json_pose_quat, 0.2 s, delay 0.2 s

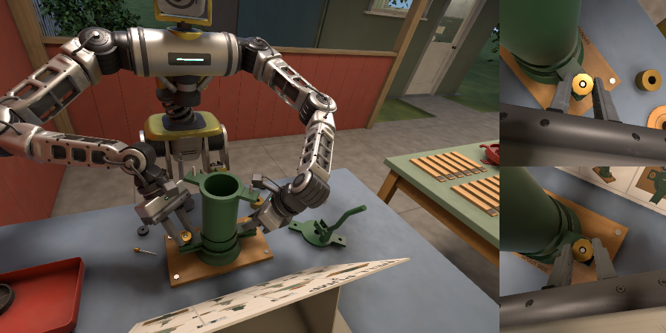R 459 -91 82, 45 36 -82, 62 -78 0, 27. L 464 76 82, -44 -36 -82, -64 76 0, 27. Base. Camera 846 -137 570, -73 36 -58, 37 92 11
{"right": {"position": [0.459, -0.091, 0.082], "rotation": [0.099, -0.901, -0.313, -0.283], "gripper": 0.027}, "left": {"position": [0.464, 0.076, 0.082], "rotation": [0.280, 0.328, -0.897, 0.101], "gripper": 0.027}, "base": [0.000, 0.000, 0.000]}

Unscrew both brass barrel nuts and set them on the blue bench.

{"right": {"position": [0.461, -0.091, 0.082], "rotation": [0.180, -0.763, -0.572, -0.240], "gripper": 0.000}, "left": {"position": [0.463, 0.076, 0.082], "rotation": [0.235, 0.585, -0.753, 0.187], "gripper": 0.000}}
